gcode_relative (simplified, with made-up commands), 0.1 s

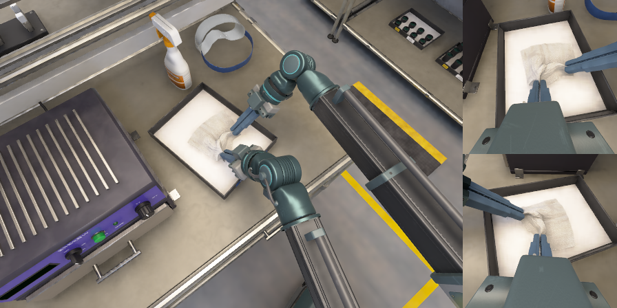R 820 -275 935, 26 62 -75, 93 -38 1, 2. L 792 -200 933, 65 -7 -75, -11 -99 0, 2. Camera 593 12 1628, 25 -29 -92, -76 -65 0

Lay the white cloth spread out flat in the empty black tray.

T1 G91 G1 X0.6 Y-0.3 Z-2.1 A-0.8 B0.4 C0.2 S0.0
T2 G91 G1 X1.0 Y-0.1 Z-2.1 A0.0 B0.9 C0.0 S4.9
